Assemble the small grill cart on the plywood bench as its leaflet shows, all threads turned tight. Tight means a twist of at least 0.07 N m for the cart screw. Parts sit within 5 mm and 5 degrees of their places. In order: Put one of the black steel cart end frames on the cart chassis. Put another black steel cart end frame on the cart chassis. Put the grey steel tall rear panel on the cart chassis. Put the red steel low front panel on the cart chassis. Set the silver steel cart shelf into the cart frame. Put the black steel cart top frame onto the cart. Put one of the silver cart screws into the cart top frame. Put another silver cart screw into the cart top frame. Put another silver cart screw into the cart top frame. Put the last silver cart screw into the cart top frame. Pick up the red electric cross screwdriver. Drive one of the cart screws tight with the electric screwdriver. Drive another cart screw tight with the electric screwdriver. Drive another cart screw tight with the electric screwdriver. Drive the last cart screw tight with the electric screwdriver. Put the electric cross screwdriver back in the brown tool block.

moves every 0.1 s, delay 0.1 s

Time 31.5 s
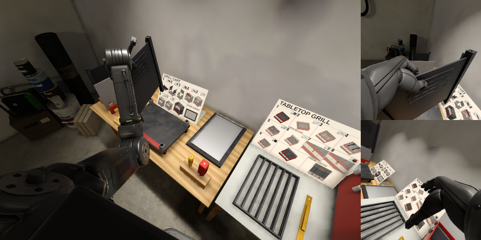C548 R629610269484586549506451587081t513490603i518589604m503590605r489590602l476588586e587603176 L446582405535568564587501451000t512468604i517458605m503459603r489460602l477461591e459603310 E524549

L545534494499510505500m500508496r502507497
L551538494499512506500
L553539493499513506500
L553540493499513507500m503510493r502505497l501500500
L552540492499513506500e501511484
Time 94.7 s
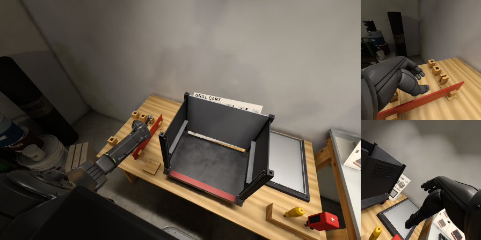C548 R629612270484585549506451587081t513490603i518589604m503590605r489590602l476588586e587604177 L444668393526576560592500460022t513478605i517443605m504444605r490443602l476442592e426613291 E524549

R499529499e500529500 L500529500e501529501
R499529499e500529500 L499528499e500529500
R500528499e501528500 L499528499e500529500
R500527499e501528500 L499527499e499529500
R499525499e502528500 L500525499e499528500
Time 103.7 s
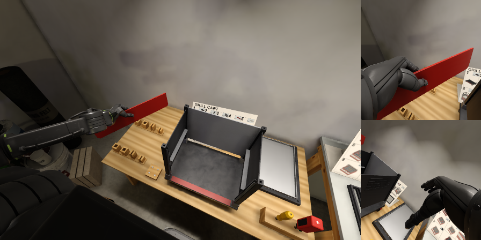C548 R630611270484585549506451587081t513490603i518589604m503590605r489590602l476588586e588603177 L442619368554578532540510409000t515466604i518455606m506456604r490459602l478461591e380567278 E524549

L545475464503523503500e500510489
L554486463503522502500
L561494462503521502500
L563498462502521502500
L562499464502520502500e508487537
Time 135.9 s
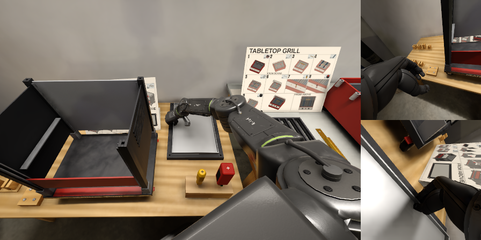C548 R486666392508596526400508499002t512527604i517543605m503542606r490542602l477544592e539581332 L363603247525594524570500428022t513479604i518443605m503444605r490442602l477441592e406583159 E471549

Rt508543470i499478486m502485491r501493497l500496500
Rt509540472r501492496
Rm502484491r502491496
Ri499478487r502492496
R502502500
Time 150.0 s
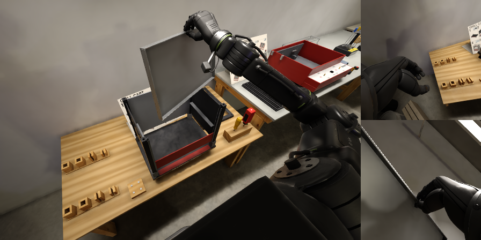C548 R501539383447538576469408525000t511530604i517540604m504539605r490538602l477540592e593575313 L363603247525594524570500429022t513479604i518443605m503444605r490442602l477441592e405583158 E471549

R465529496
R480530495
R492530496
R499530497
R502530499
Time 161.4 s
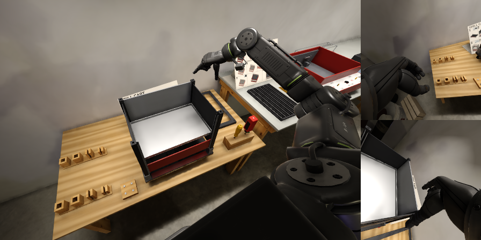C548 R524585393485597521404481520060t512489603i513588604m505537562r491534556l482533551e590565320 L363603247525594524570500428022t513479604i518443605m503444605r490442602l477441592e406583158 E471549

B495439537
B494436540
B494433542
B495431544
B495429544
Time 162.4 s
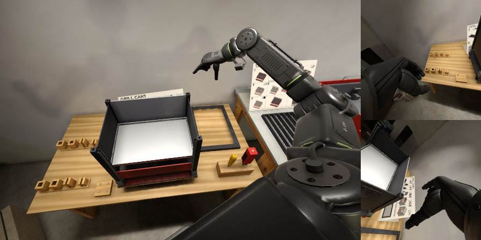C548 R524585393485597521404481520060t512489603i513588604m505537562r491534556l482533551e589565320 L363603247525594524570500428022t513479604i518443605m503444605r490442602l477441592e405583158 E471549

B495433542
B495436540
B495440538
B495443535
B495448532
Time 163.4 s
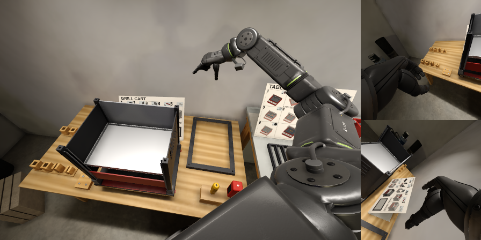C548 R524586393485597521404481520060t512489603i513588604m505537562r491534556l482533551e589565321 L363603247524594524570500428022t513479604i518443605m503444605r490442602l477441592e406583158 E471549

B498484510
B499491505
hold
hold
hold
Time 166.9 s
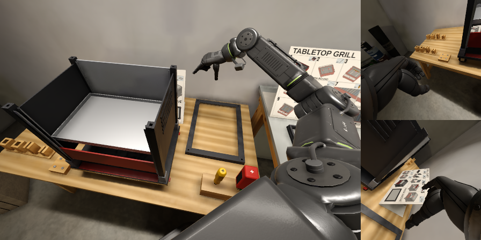C548 R524585393485597521404481520060t512489603i513588604m505537562r491534556l482533551e590564320 L363603247525594524570500429022t513479604i518443605m503444605r490442602l477441592e405583158 E471549

L501501499
hold
R500500499
hold
R499503499t500503501i499497501
R498517499t500505501i499496501
R496535500t500507501i500494500
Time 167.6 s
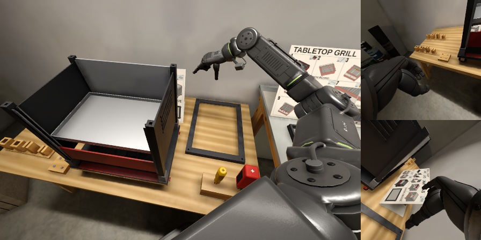C548 R524585393485597521404481520060t512490603i513587604m505537562r491534556l482533551e590564320 L363603247525594524570500428022t513479604i518443605m503444605r490442602l477441592e405583158 E471549

R494553501t500507499i500492496
R492565501t500507496i500494494
R491572501t500510490i500491488
R491574501t500511487i500491489
R491575501t500509490i500496494
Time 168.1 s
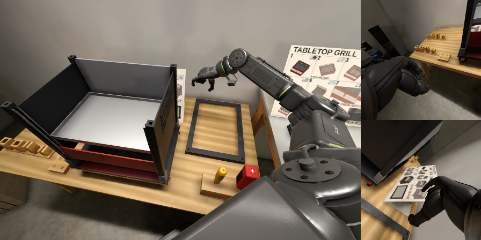C548 R521605394485597521404481519041t513502601i512575599m505537562r491534556l482533551e588571319 L363603247525594524570500428022t513479604i518443605m503444605r490442602l477441592e405583158 E471549

R491575501t500504495i501497497
R491575501t500501500i500499499
R491573501t500507500i501489497m500500499r500500498l500500498e472531500
R492565500500500500500t500501499i500499499m500500501r500500499l500500499
R494553500i500501500m500500501
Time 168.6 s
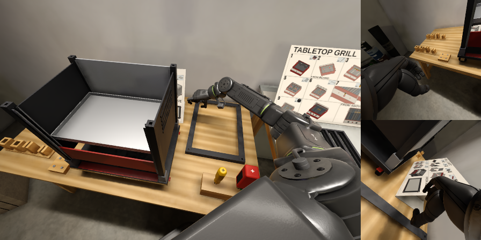C548 R518635395485597521404481519028t513511592i513567591m505537562r491534556l482533550e579585318 L363603247525594524570500428022t513479604i518443605m503444605r490442602l477441592e405583158 E471549

R496534499r500500501
hold
Rm500500499
hold
hold
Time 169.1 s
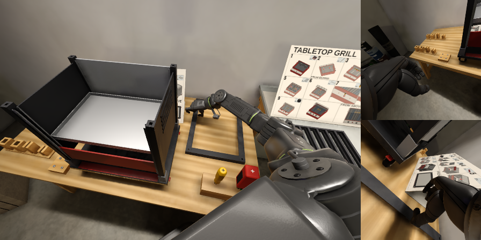C548 R516649395485597521404481519028t513511590i513567591m505537563r491533555l482533550e573591318 L363603247525594524570500428022t513479604i518443605m503444605r490442602l477441592e405583158 E471549

R500501500
R500507500
R500515500
R501521500
R501524501
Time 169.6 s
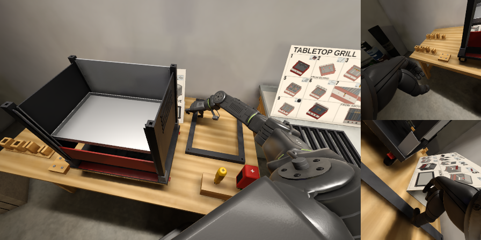C548 R516652395485597521404481519028t513511590i513567591m505537562r491533555l482533550e571592318 L363603247525594524570500428022t513479604i518443605m503444605r490442602l477441592e405583158 E471549

R500523501
R500521500
R500517500
R500515499
R501513500
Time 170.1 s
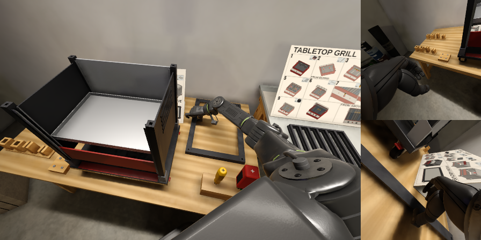C548 R516661395485597520404481519028t513511590i513567591m505537562r491533555l482533550e565595319 L363603247525594524570500428022t513479604i518443605m503444605r490442602l477441592e405583158 E471549

R501513500
R501512500
R500512499
R500509499
hold
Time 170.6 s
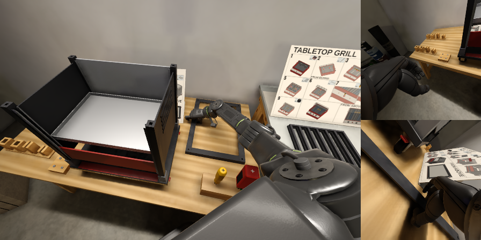C548 R516666395485597521404481519028t513511590i513568591m505537562r491533555l482533550e560596319 L363603247525594524570500428022t513479604i518443605m503444605r490442602l477441592e405583158 E471549

hold
hold
hold
Rt501505500i501495500
hold
hold
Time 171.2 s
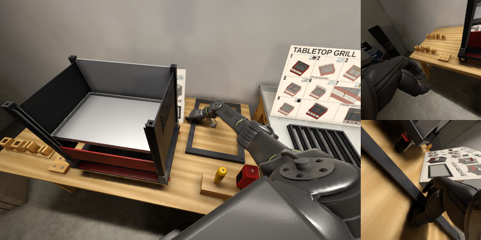C548 R516666396485597521404481519026t513512590i513565591m505537562r491533555l482533550e559597320 L363603247525594524570500428022t513479604i518443605m503444605r490442602l477441592e405583158 E471549

Ri500495500
Rt501503500i500495500
Ri500495500
Ri501495500
Rt501503501i501495501
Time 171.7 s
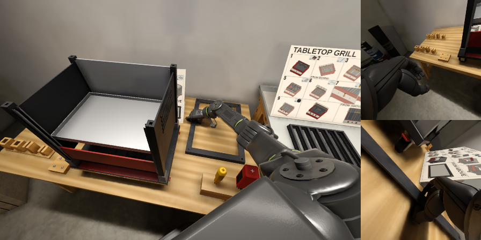C548 R516666396485597521404481519018t513517590i514558591m505537562r491533555l482533550e559597320 L363603247525594524570500428022t513479604i518443605m503444605r490442602l477441592e405583158 E471549

Rt501504501i500495500
Rt501504501i500495500
Rt501504501i500495500
Rt501504501i500500499
Rt501504500i500501499
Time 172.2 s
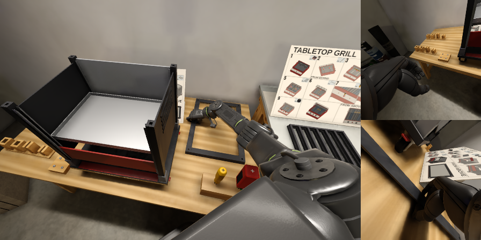C548 R516666396485597521404481519011t513521590i515553592m505536562r491533555l482533550e559597320 L363603247525594524570500428022t513479604i518443605m503444605r490442602l477441592e405583158 E471549

Rt501504500
Rt501504500
Rt501504500
hold
Rt500502500
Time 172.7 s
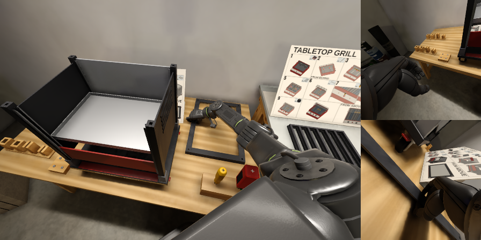C548 R516667395485597521404481519006t514527590i515554591m505536562r491533555l482533550e559597320 L363603247525594524570500428022t513479604i518443605m503444605r490442602l477441592e405583158 E471549

Rt500502500
hold
Rt500502500
Rt500502500
Rt500502500
Rt500502500
Rt500503500
hold
hold
Rt500503500
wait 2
Rt500503499
Rt500499499
Rt501509494i502490496m500500499r500500499
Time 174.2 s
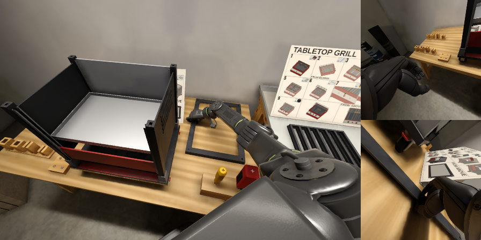C548 R516667395485597521404481519000t515534591i515554591m505536562r491533555l482533550e559597319 L363603247525594524570500428022t513479604i518443605m503444605r490442602l477441592e405583158 E471549

Rt503518487i504481489m500500497r500500497l501501498
Rt504521484i505480486
Rt503518486i504481487m500500497
Rt503518487m500500497r500500498l500500498
Rt503518488i504480487r500500498
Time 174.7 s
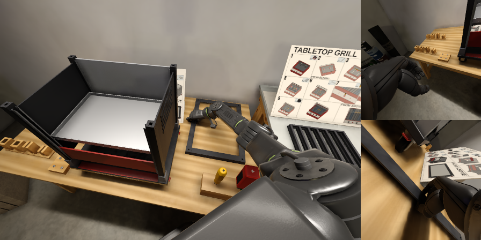C548 R516667395484597521404480519000t515537588i515552590m505536559r492534553l482533548e558597319 L363603247525594524570500428022t513479604i518443605m503444605r490442602l477441592e405583158 E471549

Rm500500497r500500498l500500498
Rt503519487i504479486r500500498l500501498
Rt504520484i505478484m500500498r500500498
Rm500500498r500501498l500501498
Rt504520485r500501498
Rt503520486m500501498l500501498
R501497500
R501496500
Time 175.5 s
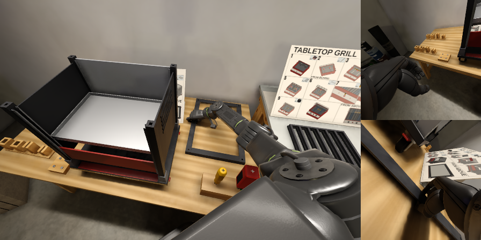C548 R516667395484596521404479519000t516537588i515552590m505537553r492534548l482535543e558597319 L363603247525594524570500428022t513479604i518443605m503444605r490442602l477441592e405583158 E471549

Rr500501499
hold
hold
R501491500500500497500
R500483500500500496500
R500476500499500495500
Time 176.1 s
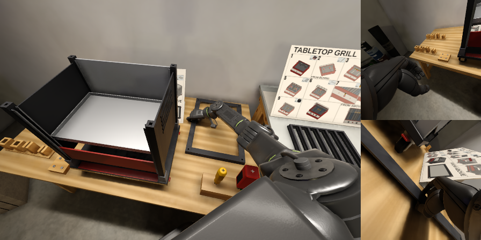C548 R516666395484596521404480519000t516537588i515552590m505538553r492535547l481535543e561596319 L363603247525594524570500428022t513479604i518443605m503444605r490442602l477441592e405583158 E471549

R500473498499500495500
R500469498499500495500
R500467498499500495500t503522484r500501500e522484504
R500465498498500494500e520481506
R500464497498500494500e519479507
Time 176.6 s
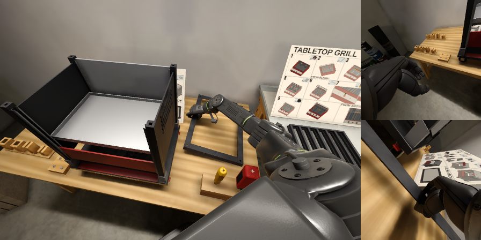C548 R516656395488597521403483519000t517535590i515552590m505538553r492535547l481535543e568594318 L363603247525594524570500428022t513479604i518443605m503444605r490442602l477441592e405583158 E471549

R499460496498500493500
R499457495498500493500
R499455494498500492500
R499453494498500492500
R499453494498500492500t500523482
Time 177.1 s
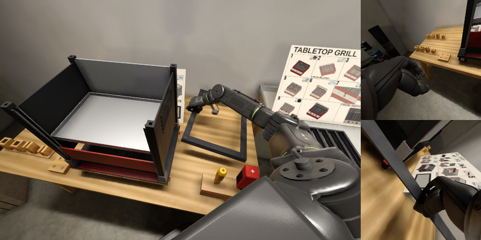C548 R516641394494598519402490520000t518534590i515552590m505538553r492536547l482535543e576585320 L363603247525594524570500428022t513479604i518443605m503444605r490442602l477441592e405583158 E471549

R499452494498500492500
R498453494498500493500
R498453494498500493500
R499456494498500493500
R499459494498500493500
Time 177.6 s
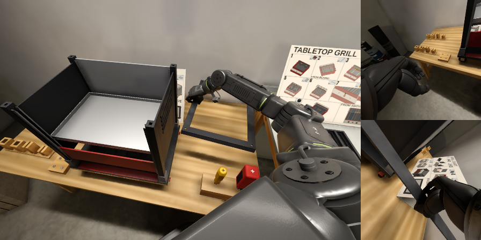C548 R515624392501598518402497520000t517535589i515552590m505538553r492536547l482535543e581577321 L363603247525594524570500428022t513479604i518443605m503444605r490442602l477441592e405583158 E471549

R499464495498500493500
R499470495
R500480496
R500488497
hold
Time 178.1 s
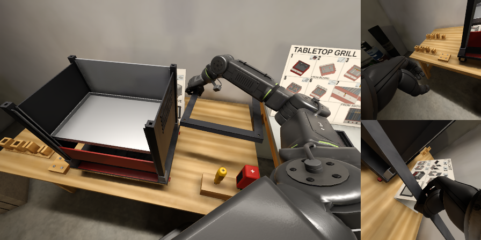C548 R515611390506598517402502520000t517535589i515552590m505538553r492536547l482535543e581572323 L363603247525594524570500428022t513479604i518443605m503444605r490442602l477441592e405583158 E471549

hold
R500497499
R500497499499500496500
Rt500522484i505477483
hold
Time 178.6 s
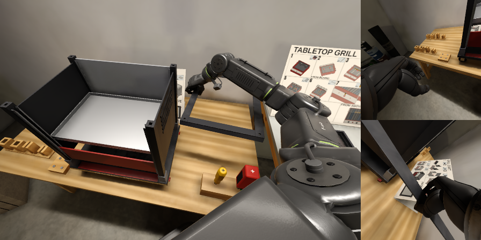C548 R515610390506598517402503520000t517535589i515553590m505538553r492536547l482535543e581572323 L363603247525594524570500428022t513479604i518443605m503444605r490442602l477441592e405583158 E471549

R500498498499500496500
hold
hold
hold
hold
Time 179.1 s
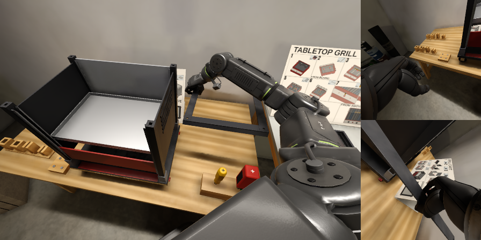C548 R515610390508598516402505520000t515535589i516553590m505538553r492536547l482535543e581572324 L363603247525594524570500428022t513479604i518443605m503444605r490442602l477441592e405583158 E471549

hold
R500498498
hold
hold
L500498498
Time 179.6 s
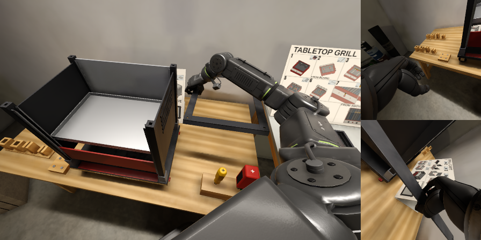C548 R515610390508598516402505520000t515535589i516553590m505538553r492536547l482535543e581572324 L363603247525594524570500428022t513479604i518443605m503444605r490442602l477441592e405583158 E471549

R501494498e500493501 L500495498e499496500
R501489498e500488501 L500490499e499491500
R501482498e500482501 L500485499e499484501
R500477498e498478501 L500479499e500479501
R500471499e498473501 L500474499e500474501
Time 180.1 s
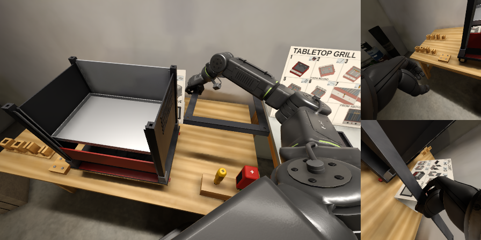C548 R515610390508598516402505520000t515535589i516553590m505538553r492536547l482535543e581571323 L363602247525594524570500428022t513479604i518443605m503444605r490442602l477441592e405583158 E471549

R500466499e498470502 L500469498e499470501
R500463499e498469502 L501466498e498469501
R500465498e498470502 L501467498e498470500
R500467498e498472502 L501469499e498472501
R500471498e498473501 L500472499e499473501
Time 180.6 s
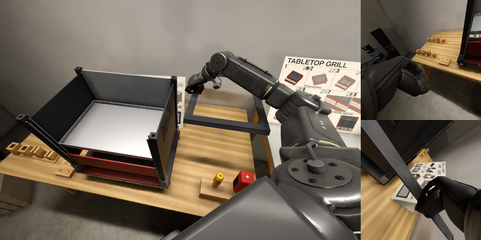C548 R515609390508598516402505520000t515535589i516553590m505538553r492536547l482535543e581570324 L363601247525594524570500429022t513479604i518443605m503444605r490442602l477441592e405582158 E471549

R500471499e498473501 L500472499e499472501
R500471499e498472501 L500473499e500472501
R500470499e498471501 L500472499e500471500
R500468498e498471501 L500471498e499471501
R500469498e498472501 L500472498e499471500
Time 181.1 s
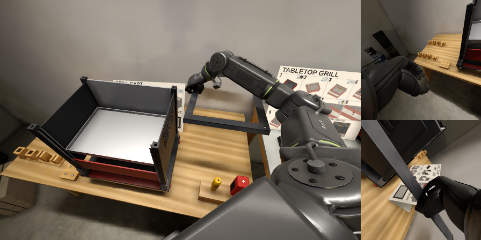C548 R515609390508598516402505520000t515535589i516553590m505538553r492536547l482535543e581570324 L363601247525594524570500429022t513479604i518443605m503444605r490442602l477441592e405582158 E471549

R500470498e498473501 L500473498e499472500
R501471499e498473501 L500473499e499473501
R501471499e498473501 L500473499e499473501
R501471499e498473501 L500473499e500473501
R500470498e498472501 L501472498e500472500
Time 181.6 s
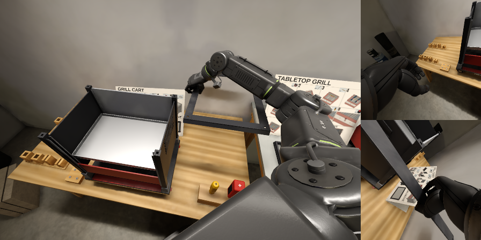C548 R515608390508598516402505520000t515535589i516553590m505538553r492536547l482535543e581571324 L363601247525594524570500428022t513479604i518443605m503444605r490442602l477441592e405583158 E471549

R500471498e498472501 L501473498e500472500
R500470498e498472501 L500472498e499472500
R500471498e498473501 L500474499e499473501
R500471498e498473501 L500473499e499473501
R500471498e498473501 L500473499e499473501
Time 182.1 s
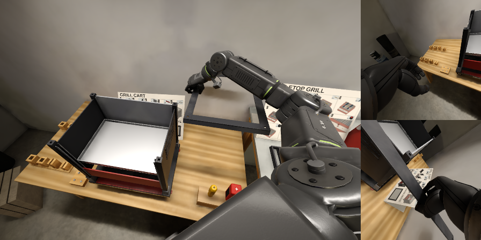C548 R515609390508598516402505520000t515535589i516553590m505538553r492536547l482535543e581570324 L363601247525594524570500428022t513479604i518443605m503444605r490442602l477441592e405582158 E471549

R500470499e498472501 L500472498e499473501
R500470499e498473501 L500472498e499473500
R500472499e498474501 L500474498e500474500
R500472498e498474501 L501474498e499473500
R500473498e498475501 L501476499e500474500
